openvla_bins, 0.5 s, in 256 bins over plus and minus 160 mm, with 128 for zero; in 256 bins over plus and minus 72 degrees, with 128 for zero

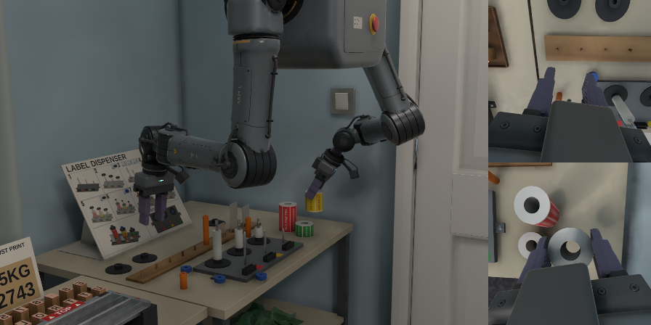R 226 100 1918, -45 83 33, 35 -18 92, 56. L -239 143 1508, -10 96 25, 66 -12 74, 40. Base. Camera 1347, -2 -98 -18

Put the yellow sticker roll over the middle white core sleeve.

85 122 46 126 108 122 127 128 128 128 128 128 128 109 128 128 128
